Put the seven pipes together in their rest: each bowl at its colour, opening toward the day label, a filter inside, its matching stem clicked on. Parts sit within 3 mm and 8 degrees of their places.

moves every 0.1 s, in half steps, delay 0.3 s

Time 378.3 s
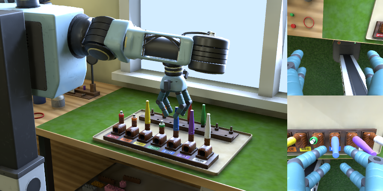C519 R520626565501600499584498446035t519474631i519526631m481520631r481480630e535559492 L406588616500600500589500454112t519566631i519434631m481434631r481566631e332549627

R577504615502500501500
R576534614
R573558611503500499500
R569568603
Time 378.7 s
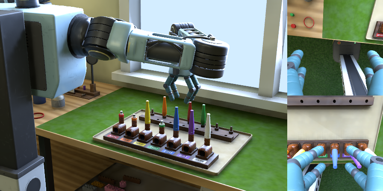C519 R527617577501600499584499446039t519472631i519528631m481527631r481473630e536565504 L406588616500600500589500454112t519566631i519434631m481434631r481566631e332549627

R560568590
R552556577
R537540556
R525524535
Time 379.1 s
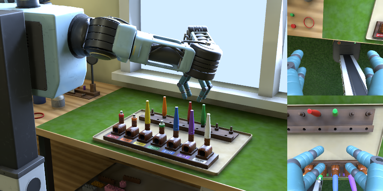C519 R541623597499600499584500446039t519472631i519528631m481527631r481472631e535572523 L406588616500600500589500454112t519566631i519434631m481434631r481566631e332549627

R512514515
R504506505
hold
hold
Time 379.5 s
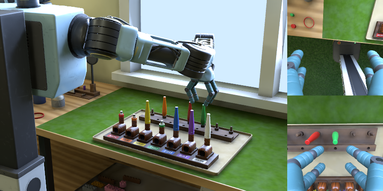C519 R549633611499600499584500446039t519472631i519528631m481527631r481472631e530574537 L406588617500600500589500454112t519566631i519434631m481434631r481566631e331549627

R498522499t500502500i500498500m500498500r500501500
R498544496t500512500i500488500m500489500r500511500
R498556496
R498550496t500512500i500488500m500489500r500511500
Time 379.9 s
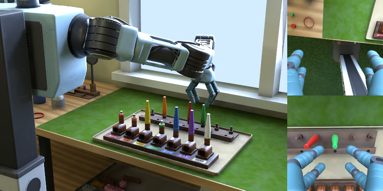C519 R550634611500600500584500446039t519472631i519528631m481527631r481472631e530574538 L406588616500600500589500454112t519566631i519434631m481434631r481566631e331549627

R499532497t500505500i500495500m500490500r500510500
R497516498t500505500i500495500m500496500r500504500
Ri500495500m500496500r500504500
Rt500502499i500496499m500497499r500502499
